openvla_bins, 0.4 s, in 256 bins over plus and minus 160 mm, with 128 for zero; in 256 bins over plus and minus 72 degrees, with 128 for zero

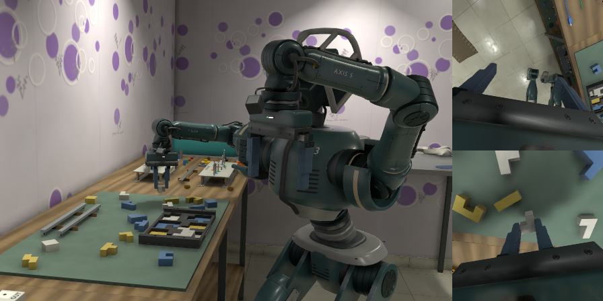R -232 124 1799, -4 99 16, -96 1 -27, 27. L 91 46 898, -3 99 17, -66 -15 74, 110. Base. Camera 499, 3 -99 -17

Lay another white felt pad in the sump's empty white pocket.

142 134 79 130 66 117 57 128 128 128 128 128 128 255 128 128 128
